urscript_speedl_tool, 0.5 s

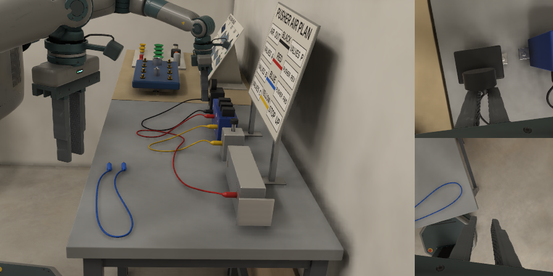R -221 375 807, 0 100 0, -35 0 -94, 28. L 31 548 1730, 10 99 1, 9 0 -100, 13. Base. Camera 604, 3 38 92, 100 -7 0

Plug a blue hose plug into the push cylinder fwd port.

speedl(in_tool([0.000, -0.001, 0.000, 0.00, 0.00, 0.00]), a=5) # right
rq_move(200) # right
speedl(in_tool([-0.012, 0.000, -0.004, -0.01, 0.00, 0.00]), a=5) # left
rq_move(200) # left
set_base([0.001, 0.000, -0.003])
